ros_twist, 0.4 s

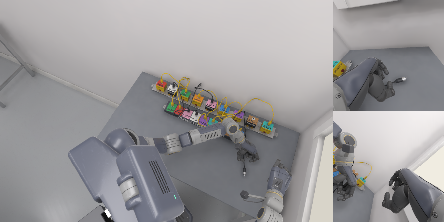R 553 -200 243, 66 15 -74, 63 44 64, 11, tips 18 28 107, 17 65 108, 6 44 74, -10 40 66, -22 39 60. L 563 -94 49, -33 -35 -87, -72 69 0, 11, tips 17 -29 106, 17 -66 108, 6 -43 74, -10 -40 66, -21 -39 60. Base. Camera 46 -133 1236, 28 40 -87, 78 -62 -3

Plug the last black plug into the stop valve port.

right_twist: {linear: {x: 0.000, y: 0.000, z: 0.000}, angular: {x: 0.00, y: 0.00, z: 0.00}}
right_gripper: {position: 0.011}
right_thumb: {thumb_x: 0.000, thumb_y: 0.000, thumb_z: 0.000}
right_index: {index_x: 0.000, index_y: 0.000, index_z: 0.000}
right_middle: {middle_x: 0.000, middle_y: 0.000, middle_z: 0.000}
right_ring: {ring_x: 0.000, ring_y: 0.000, ring_z: 0.000}
right_little: {little_x: 0.000, little_y: 0.000, little_z: 0.000}
left_twist: {linear: {x: -0.005, y: -0.005, z: -0.011}, angular: {x: -0.01, y: 0.04, z: -0.02}}
left_gripper: {position: 0.011}
left_thumb: {thumb_x: 0.000, thumb_y: 0.000, thumb_z: 0.000}
left_index: {index_x: 0.000, index_y: 0.000, index_z: 0.000}
left_middle: {middle_x: 0.000, middle_y: 0.000, middle_z: 0.000}
left_ring: {ring_x: 0.000, ring_y: 0.000, ring_z: 0.000}
left_little: {little_x: 0.000, little_y: 0.000, little_z: 0.000}
cmd_vel: {linear: {x: 0.000, y: 0.000}, angular: {z: 0.000}}
